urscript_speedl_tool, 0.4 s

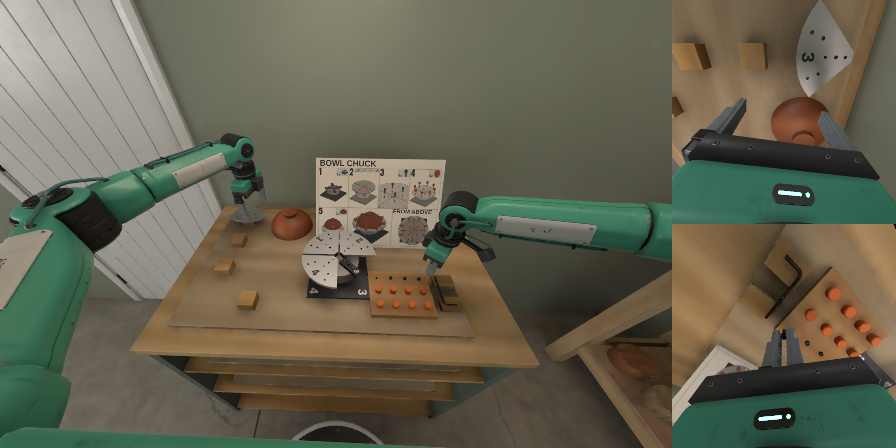R 271 515 389, 0 100 1, -66 0 -75, 8. L -279 469 615, 0 100 -1, 22 1 98, 107. Base. Camera 603, 0 66 75, 100 0 0

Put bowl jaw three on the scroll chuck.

speedl(in_tool([0.000, 0.000, 0.000, 0.00, 0.00, 0.00]), a=5) # right
rq_move(255) # right
speedl(in_tool([0.191, 0.120, 0.029, 0.00, -0.01, -0.40]), a=5) # left
rq_move(6) # left
set_base([0.000, 0.000, 0.000])
